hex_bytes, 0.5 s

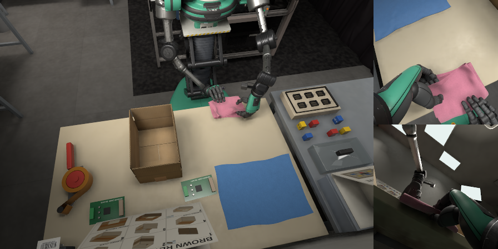R 197 904 690, 28 -9 -96, 0 -100 9, 0, tips 15 36 125, 22 51 126, 3 51 127, -13 48 122, -27 49 109. L 270 878 623, -39 80 45, -14 -54 83, 31, tips 15 -24 124, 21 -70 125, 4 -70 125, -12 -72 122, -28 -73 109. Base. Camera 1711, 0 86 51, 100 0 0

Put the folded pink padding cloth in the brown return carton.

800800800800800800FF380080080080080080080080080080080080080080080082079966A83F7E8808A628008008008007F48008008008007FF8147F78017F1800800800800
